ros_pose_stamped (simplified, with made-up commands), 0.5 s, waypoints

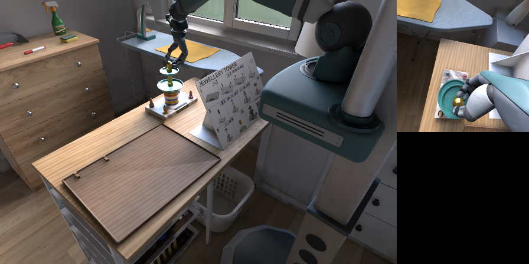R 767 -55 1059, 39 52 -77, -32 -71 -63, 20, tips 14 28 125, 24 61 124, 6 65 124. Base. Camera -139 668 1534, 56 -56 -61, -71 -71 0
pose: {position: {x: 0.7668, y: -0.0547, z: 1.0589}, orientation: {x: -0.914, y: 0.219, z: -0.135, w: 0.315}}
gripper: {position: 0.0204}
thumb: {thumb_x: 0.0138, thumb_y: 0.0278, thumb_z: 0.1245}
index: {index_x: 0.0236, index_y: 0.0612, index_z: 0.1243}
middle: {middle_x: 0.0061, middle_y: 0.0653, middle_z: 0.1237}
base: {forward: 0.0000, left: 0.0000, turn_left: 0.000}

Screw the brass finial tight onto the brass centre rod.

pose: {position: {x: 0.7659, y: -0.0489, z: 1.0552}, orientation: {x: -0.744, y: 0.586, z: -0.200, w: 0.249}}
gripper: {position: 0.0055}
thumb: {thumb_x: 0.0168, thumb_y: 0.0448, thumb_z: 0.1195}
index: {index_x: 0.0224, index_y: 0.0579, index_z: 0.1231}
middle: {middle_x: 0.0059, middle_y: 0.0599, middle_z: 0.1231}
base: {forward: 0.0001, left: 0.0000, turn_left: -0.001}
